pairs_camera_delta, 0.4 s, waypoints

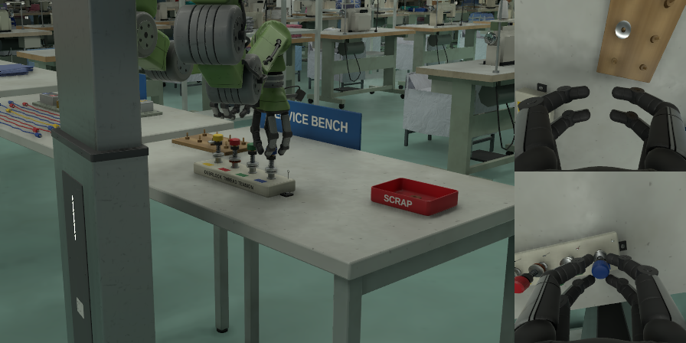R 33 -54 1744, 0 97 25, 49 21 -85, 16, tips 18 -16 147, 18 16 147, -18 16 147, -18 -16 147. L -71 -149 2083, 1 97 25, 58 -21 79, 28, tips 18 22 130, 18 -22 131, -18 -21 130, -18 22 130. Base. Camera 1313, 0 -97 -25

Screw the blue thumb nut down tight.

R: position x=+0 y=+0 z=-1 rotation rx=+0.0 ry=-46.6 rz=-12.1 grip=-7 thumb thumb_x=+0 thumb_y=+4 thumb_z=+0 index index_x=+0 index_y=-5 index_z=+0 middle middle_x=+0 middle_y=-5 middle_z=+0 ring ring_x=+0 ring_y=+4 ring_z=+0 | L: position x=+0 y=+0 z=+0 grip=+1 thumb thumb_x=+0 thumb_y=+0 thumb_z=+0 index index_x=+0 index_y=+0 index_z=+0 middle middle_x=+0 middle_y=+0 middle_z=-1 ring ring_x=+0 ring_y=+0 ring_z=+0 | base forward=+0 left=+0 turn_left=+0.0
